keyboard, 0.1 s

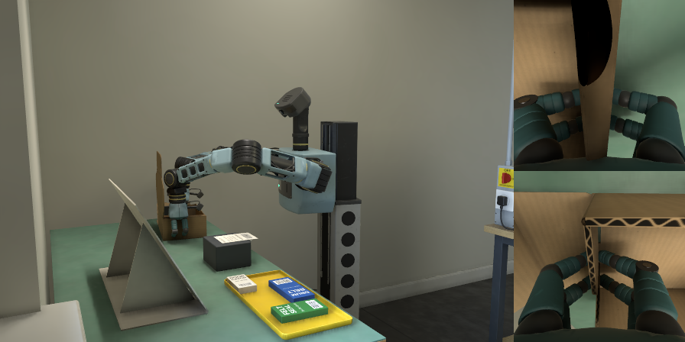R -328 435 1826, -18 98 -5, 29 0 -96, 0, tips 17 -10 128, 19 5 125, -19 5 124, -19 -9 125. L -282 454 1600, 1 100 -3, 28 -3 -96, 3, tips 19 7 105, 19 -12 104, -19 -12 104, -19 6 106. Base. Camera 456, 0 13 99, 100 1 0

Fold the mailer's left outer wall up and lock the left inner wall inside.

L> f1 x3 index 0 1 -1 middle 0 1 -2
